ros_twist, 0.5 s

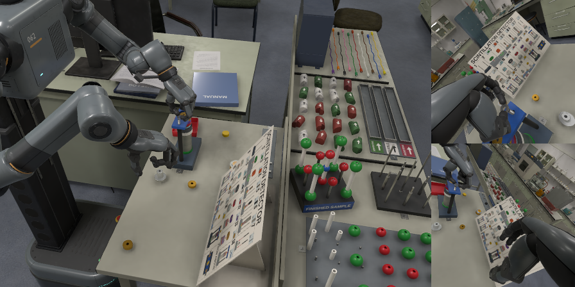R 545 -313 319, 0 0 -100, 77 64 0, 59, tips 16 9 124, 27 84 125, 6 84 125, -13 41 66. L 527 16 223, 0 0 -100, -92 39 0, 4, tips 17 -30 108, 25 -57 108, 6 -44 65, -13 -42 58. Base. Camera 806 -923 958, -13 74 -66, 98 18 2

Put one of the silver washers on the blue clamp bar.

right_twist: {linear: {x: 0.000, y: 0.000, z: 0.000}, angular: {x: 0.00, y: 0.00, z: 0.00}}
right_gripper: {position: 0.059}
right_thumb: {thumb_x: 0.000, thumb_y: 0.000, thumb_z: 0.000}
right_index: {index_x: 0.000, index_y: 0.000, index_z: 0.000}
right_middle: {middle_x: 0.000, middle_y: 0.000, middle_z: 0.000}
right_ring: {ring_x: 0.000, ring_y: 0.000, ring_z: 0.000}
left_twist: {linear: {x: -0.005, y: -0.005, z: -0.008}, angular: {x: -0.04, y: 0.07, z: 0.00}}
left_gripper: {position: 0.000}
left_thumb: {thumb_x: 0.000, thumb_y: 0.000, thumb_z: 0.000}
left_index: {index_x: 0.000, index_y: 0.000, index_z: 0.000}
left_middle: {middle_x: 0.000, middle_y: 0.000, middle_z: 0.000}
left_ring: {ring_x: 0.000, ring_y: 0.000, ring_z: 0.000}
cmd_vel: {linear: {x: 0.000, y: 0.000}, angular: {z: 0.000}}
